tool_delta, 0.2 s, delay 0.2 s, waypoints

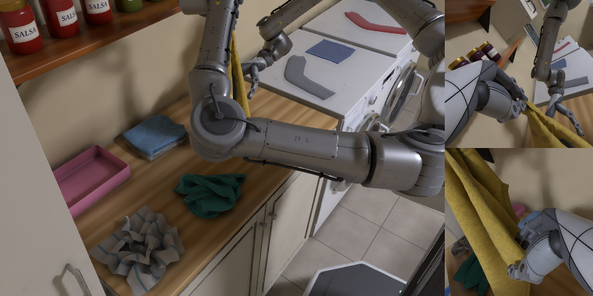R 62 719 1077, -13 58 -81, -99 0 16, 36, tips 14 25 134, 25 77 135, 6 77 135, -11 77 131. L 14 463 1026, 13 93 35, -30 37 -88, 0, tips 19 -52 131, 26 -64 137, 7 -62 136, -11 -54 131. Base. Camera 915, 0 67 75, 100 0 0

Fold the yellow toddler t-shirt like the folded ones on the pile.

R500500500500500500495t500504500i500496500m500497500r500495500 L500499500t503471483i495525489m499512494r500499500 B500500500
